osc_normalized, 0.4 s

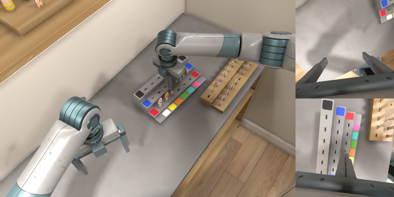R 677 -44 93, 2 -8 -100, -96 -29 0, 1. L 471 315 213, 0 0 -100, 0 -100 0, 128. Base. Camera 123 288 952, 53 -21 -82, -47 -88 -8

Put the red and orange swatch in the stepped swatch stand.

[0.005, -0.027, -0.088, 0.116, 0.036, 0.001, 1.00, 0.000, 0.000, 0.000, 0.000, 0.000, 0.000, -1.00, 0.000, 0.000, 0.000]
